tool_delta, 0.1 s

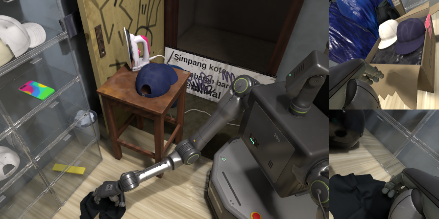R -297 1290 626, -10 99 1, -99 -10 11, 80, tips 18 7 148, 25 105 149, 5 105 149, -15 105 145, -32 103 131. L 123 1037 87, 0 100 0, 96 0 28, 114, tips 18 13 147, 25 -124 148, 5 -125 149, -15 -125 145, -33 -123 122. Camera 1375, 0 69 72, 100 -1 0

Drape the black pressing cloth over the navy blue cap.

R501501542499500500500t500500500i500500500m500500500r500500500l499505499 L500500500500500500500
